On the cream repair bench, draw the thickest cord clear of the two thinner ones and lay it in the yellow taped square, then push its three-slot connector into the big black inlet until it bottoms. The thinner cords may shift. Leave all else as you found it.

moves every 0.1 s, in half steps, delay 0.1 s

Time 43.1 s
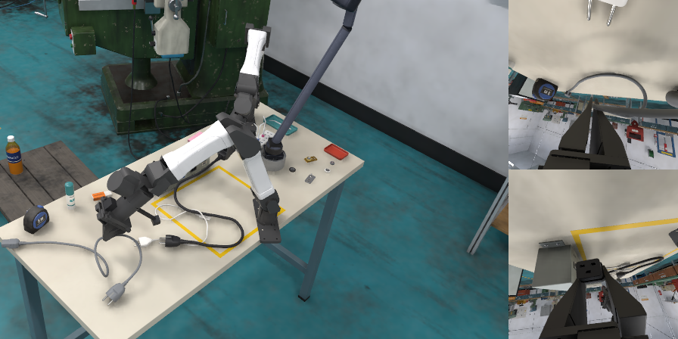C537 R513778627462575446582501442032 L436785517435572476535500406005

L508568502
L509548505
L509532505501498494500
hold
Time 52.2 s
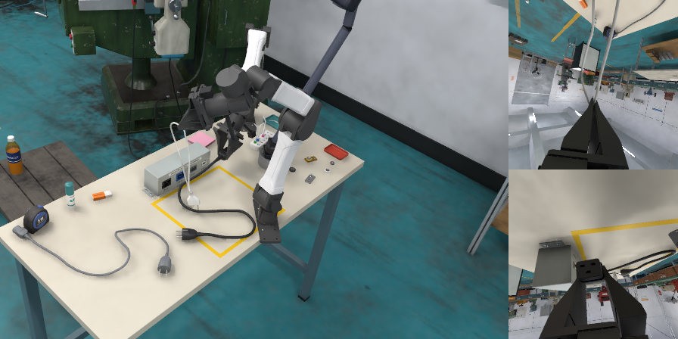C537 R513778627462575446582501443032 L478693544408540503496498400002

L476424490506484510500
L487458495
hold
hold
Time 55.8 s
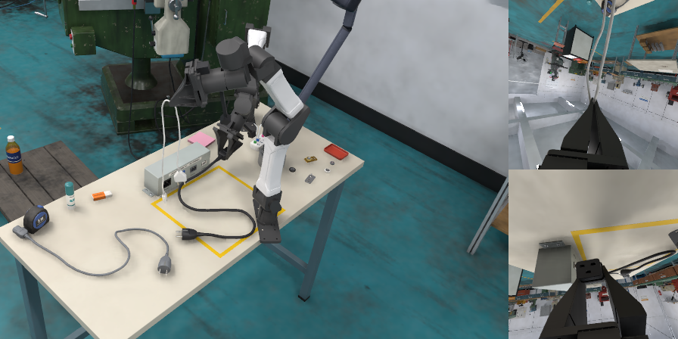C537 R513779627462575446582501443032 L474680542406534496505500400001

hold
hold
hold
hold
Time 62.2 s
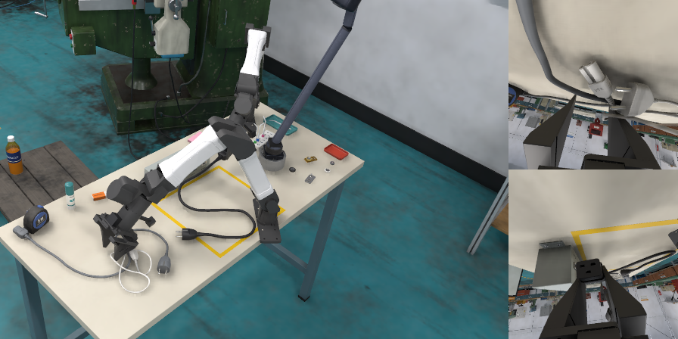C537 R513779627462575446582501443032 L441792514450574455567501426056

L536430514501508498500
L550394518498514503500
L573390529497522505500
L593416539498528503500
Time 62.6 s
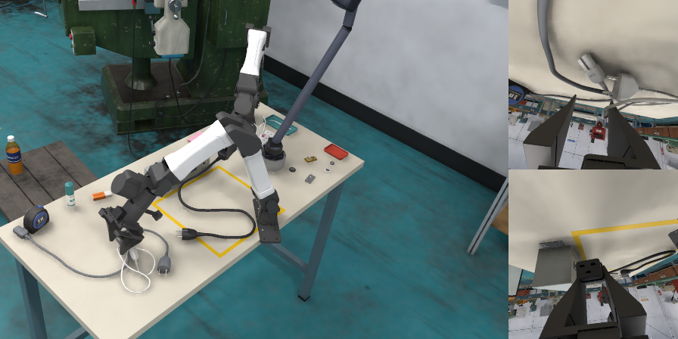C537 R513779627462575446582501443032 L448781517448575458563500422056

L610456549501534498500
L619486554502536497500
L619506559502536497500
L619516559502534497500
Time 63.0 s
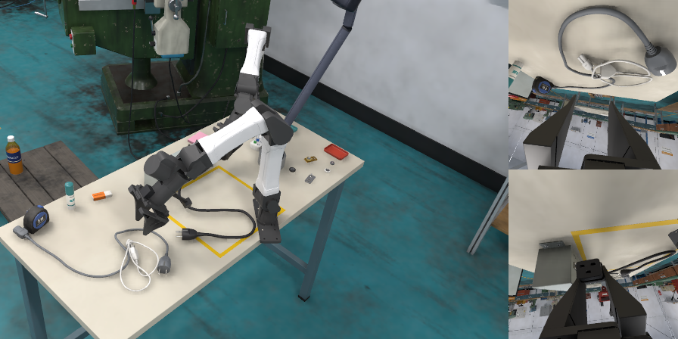C537 R513779627462575446582501443032 L466772526439573469545500411056

L620522560502534497500
L616526555501532498500
L599526549501526498500
L576522540501520498500
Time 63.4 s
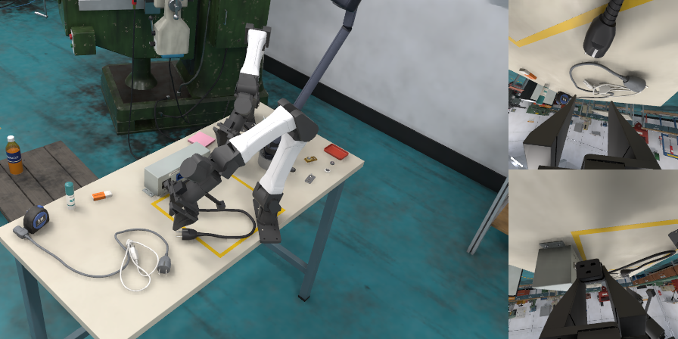C537 R513779627462575446582501443032 L487775536434573482526500403056

L546516528
hold
L511508509
hold
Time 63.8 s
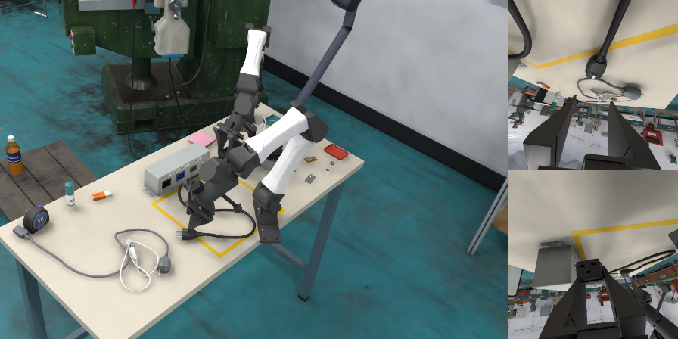C537 R513779627462575446582501443032 L494777540434573486520499402056

hold
hold
L506522506502502497500
L504538505502504497500
L500556504
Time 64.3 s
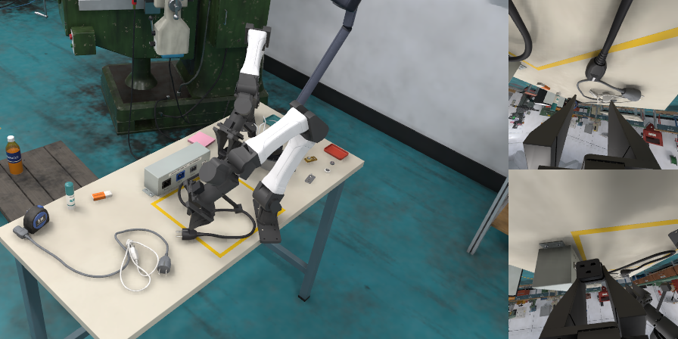C537 R513779627462575446582501443032 L494780540434574487519500402056

L494564506
L496562502
L496554502500502500500
L498542503
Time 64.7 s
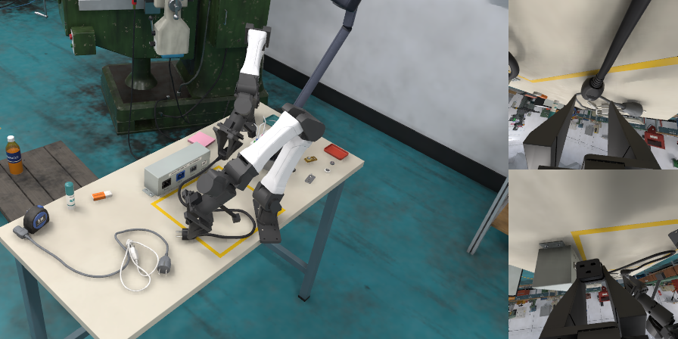C537 R513779627462575446582501443032 L493790540434574488518500402056

L500534504
L500522504
hold
hold
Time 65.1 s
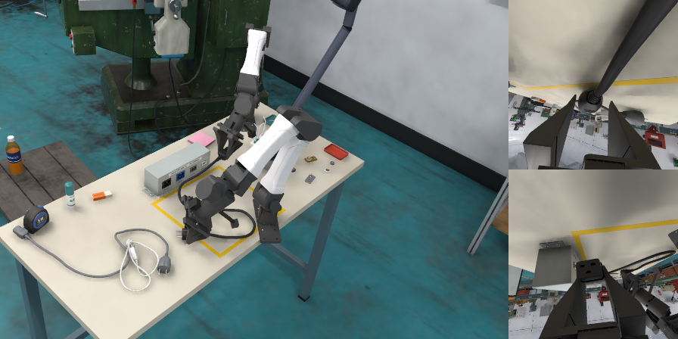C537 R513779627462575446582501443032 L492793540434574488518499402056

hold
L502508504501502498460
L502508504501502498460
L501508503501502498460
L501506503501500498490
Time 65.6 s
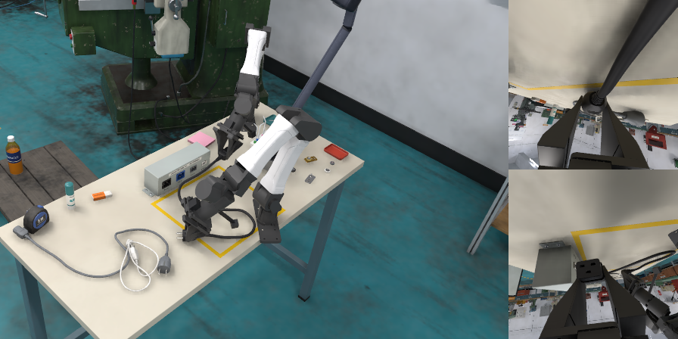C537 R513779627462575446582501443032 L492793540434574488517500402035

L501506505501500498490
L502506504501500498490
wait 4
R501490487500490500500 L506498506501492498500
R495494476504484498500 L509490508501484498500
R491498460508474495500 L516476512501472498500
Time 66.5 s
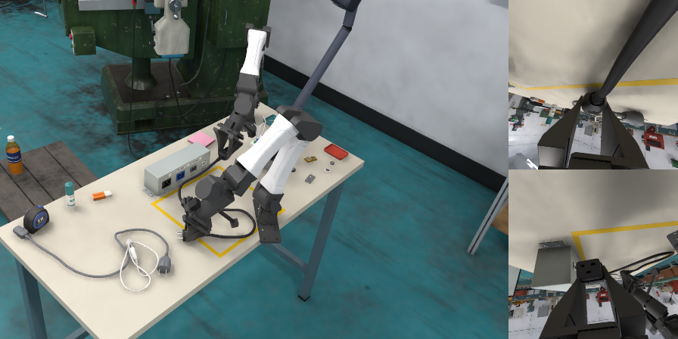C537 R513779626466577447585502448032 L493792541436575484524500403035

R482504448511468493500 L520466514501464498500
R481506442516466493500 L523462520503458499500
R482508440516464493500 L523462523503456499500
R482508440516462493500 L525462524503456499500
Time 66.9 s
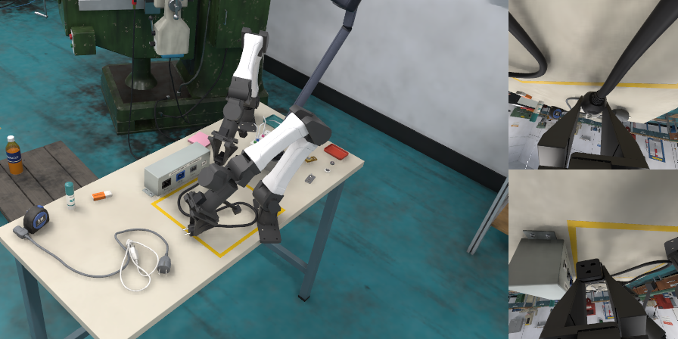C537 R509781617479584451594503465032 L500788545446579470548500412035

R482512445517460491500 L527462525502456501500
R482514445517460491500 L531468530503456502500
R482516448517460491500 L532472535503456502500
R483518450516460493500 L534478541506456501500
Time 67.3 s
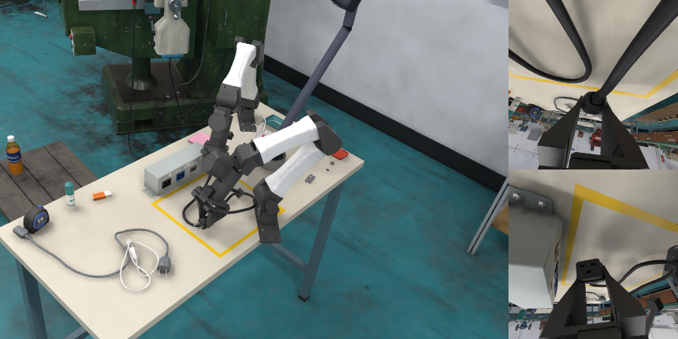C537 R504784608491590458599503487032 L509786551460582459571499429035

R484522453517458494500 L536480545506456501500
R483528455517458494500 L538482546506456501500
R482532459517460494500 L536484545506458501500
R487532467516466493500 L529484538505466503500
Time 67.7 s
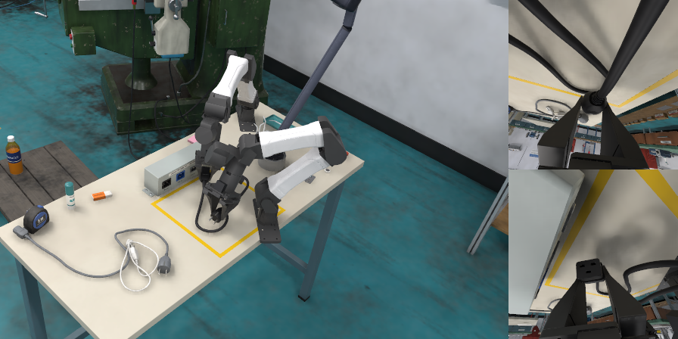C537 R499787601500594465600504508032 L517785559474584453585498448035

R494528478513474494500 L520488528502474504500
R503524490510482494500 L506490517502484504500
hold
hold
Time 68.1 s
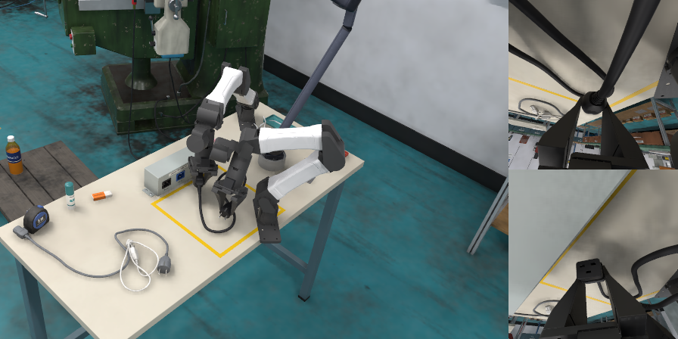C537 R496787598502595469598504519032 L521785562480585451591497459036

hold
L486492504
R514528504 L484504504503502507500
R514532504 L476518505504504505500
R516536505 L474538505505506503500
R516538505 L479548504508506502500
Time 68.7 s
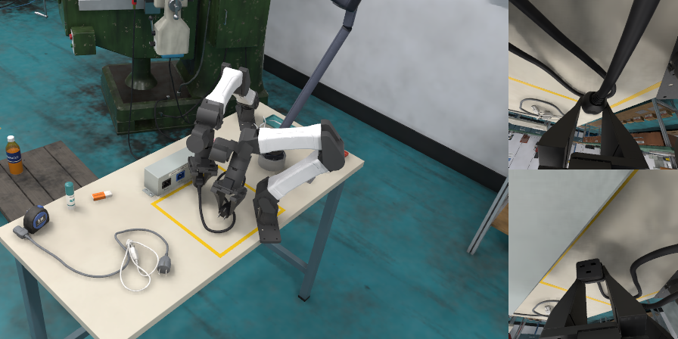C537 R496787597502595469598504519032 L519786562479585452590498457036

R516538505 L488546505
R516536505 L491534504506504501500
L492520505503502502500
hold
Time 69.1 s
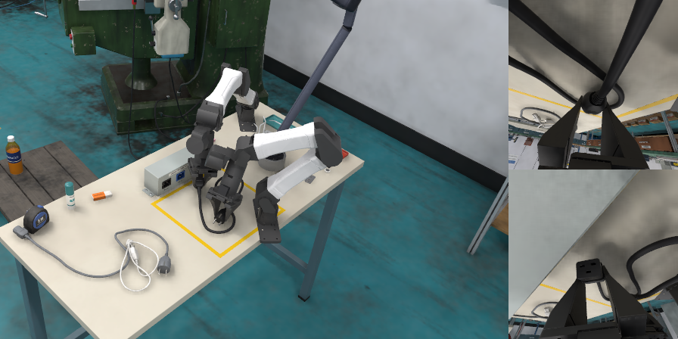C537 R497789598502595469598504519032 L516792562476585454589500454036

hold
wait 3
R516528505504496493518 L505520508507500497514
L505526508
R516522505 L502526508
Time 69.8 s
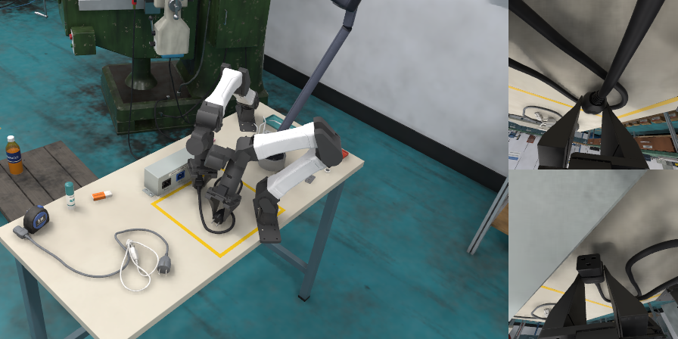C537 R497790598503595470598502519050 L516792562476585454589500454036

R509494505 L499508506505506499500
R503464511499500497500 L494484506507514497500
R498430520496502500500 L484454504505526496500
R491396532490504501500 L467424501503536499500
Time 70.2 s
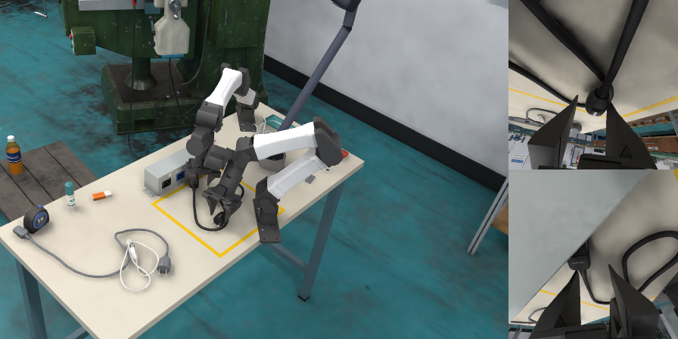C537 R497787600504596472598501519050 L516790562475587457585498447050

R483374553483508501500 L452418499501542505500
R475370574480514502500 L451432496501544505500
R476386591478516501500 L458450496501544503500
R481404598477518500500 L458460496501544503500
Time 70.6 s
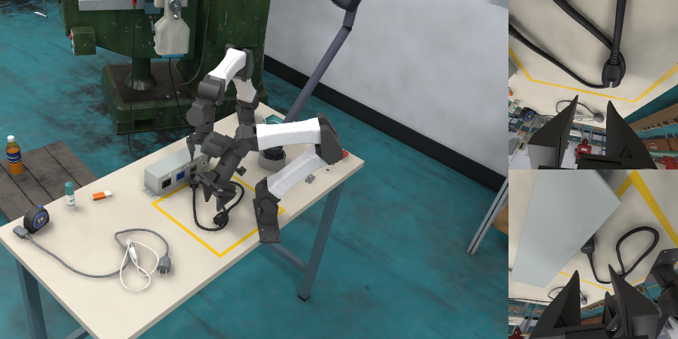C537 R493766612500592461599505511050 L508778561463586466567499426050

R487424608476518497500 L454462499500544504500
R488434614476520497500 L454464499499544506500
R486442615474522496500 L458470501499542506500
R483446615470524496500 L460474504500542504500
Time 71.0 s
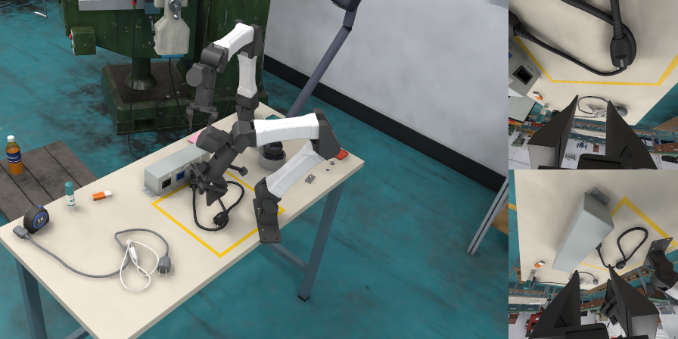C537 R489754632495585448600505499050 L502773561454586477544500410050

R483448618467524497500 L463478508500544504500
R486448615469524498500 L465480512501544505500
R490458596474520496500 L469484517501544505500
R494470573480514498500 L473488521501544505500
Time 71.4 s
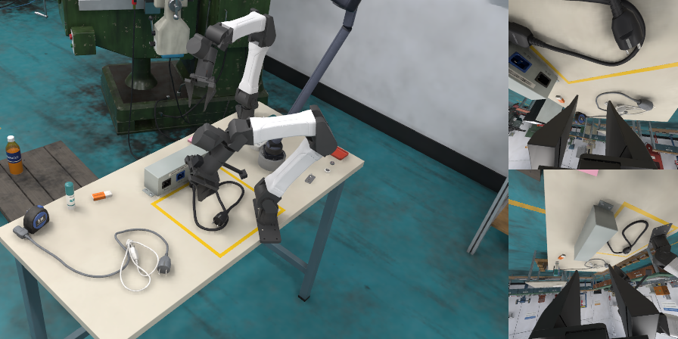C537 R485744653487574434598502482050 L497770564448585492517501401050

R498488543488508497500 L478492526499542506500
L480496530499542506500
L480496534500544507500
L480496537501546505500
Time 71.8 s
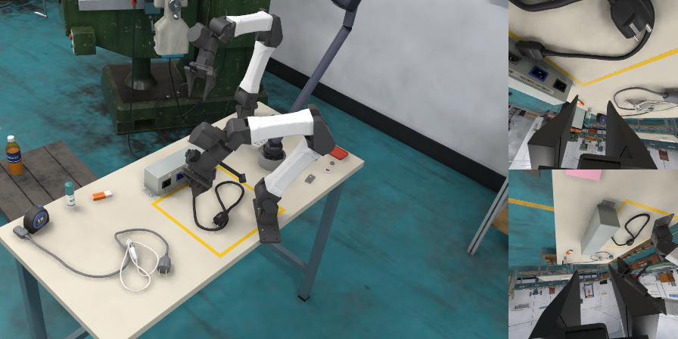C537 R484742658485571431598500478050 L494770569446584506490501401050

L482498538501546505500
R503500502 L483498536500544504500
L485498537501544505500
L485498537501546505500
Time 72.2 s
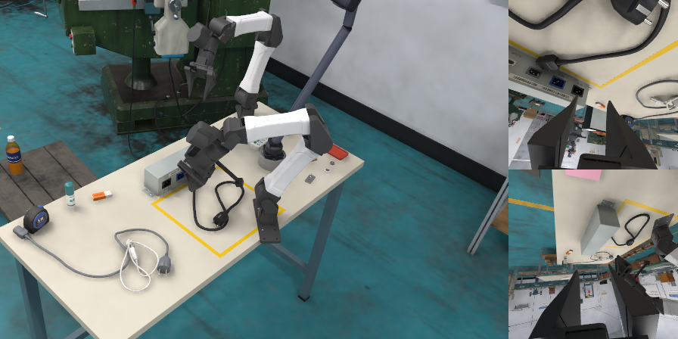C537 R484742658485571431598500478050 L492771576450583523459501409050

L488500537501546505500
L489502538501546505500
L495504536502544504500
L499506537502544504500
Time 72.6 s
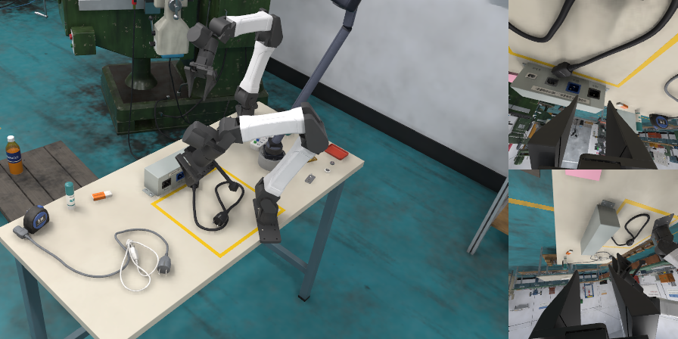C537 R484742658485571431598500478050 L491772582456582536438501422050

L502510536502544504500
L505512538503546502500
L509516536503546502500
L514516536504546500500
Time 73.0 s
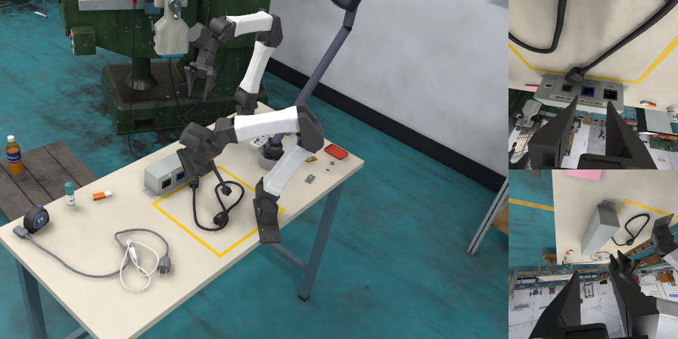C537 R484742658485571431598500478050 L492775588466581548419500442050

L514516536504546500500
L515520537503544499500
L514518536503544499500
L514516536503544502500
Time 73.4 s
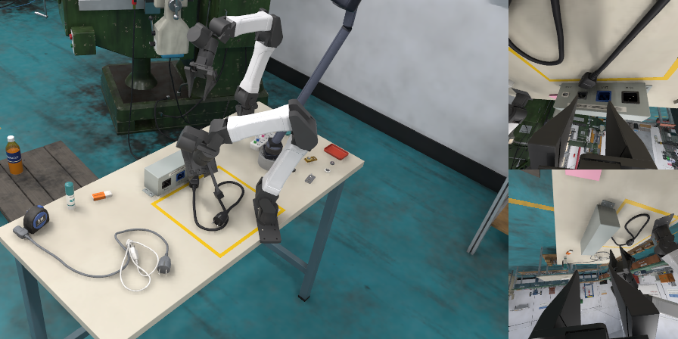C537 R484742658485571431598500478050 L495779594482580558405500470050

L512512530504538500500
L509508524503528502500
L504504516502516501500
hold
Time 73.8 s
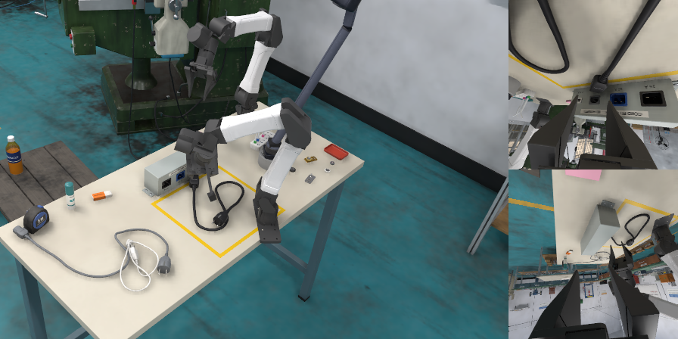C537 R484742658485571431598500478050 L496780598490579560401499484050

L501498505501504498500
L500498504
hold
hold
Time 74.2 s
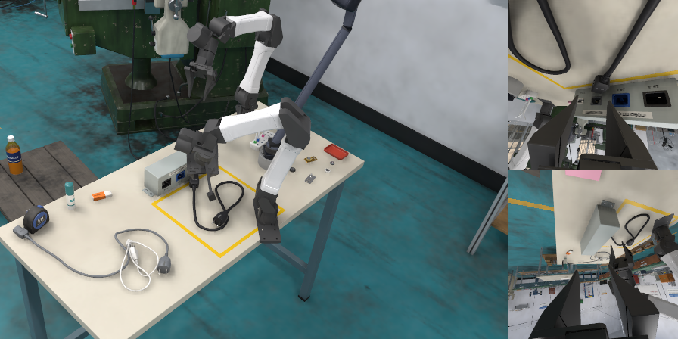C537 R484742658485571431598500478050 L497781598491579560401500485050

L495512509502506501496
L491530515501510498500
L487554522499512497500
L489570526499514495500
L494566522499512495500
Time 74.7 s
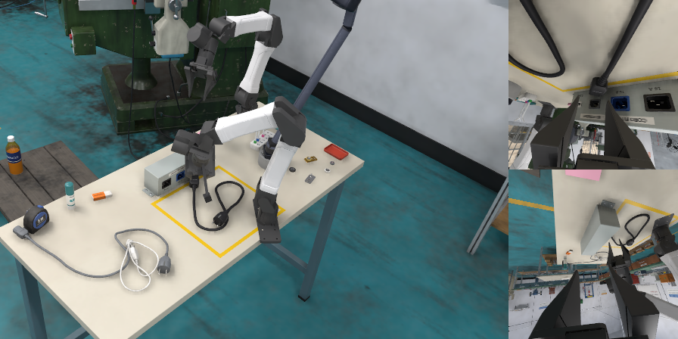C537 R484742658485571431598500478050 L494786600494579561400500490046

L497550517500510496500
L497534512
L498526511
L502518508
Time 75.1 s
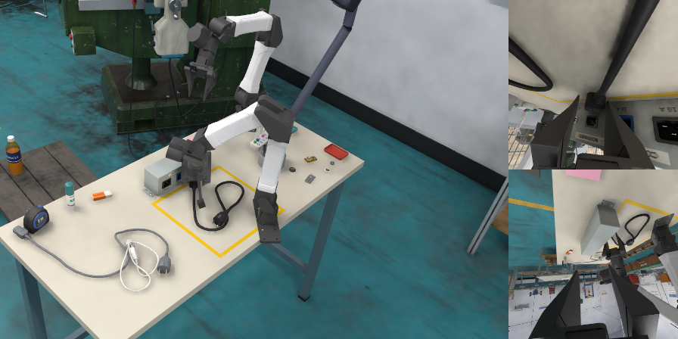C537 R484742658485571431598500478050 L492794603499580561400502495046

hold
hold
hold
L505506503499502497460
L505506503499500497460
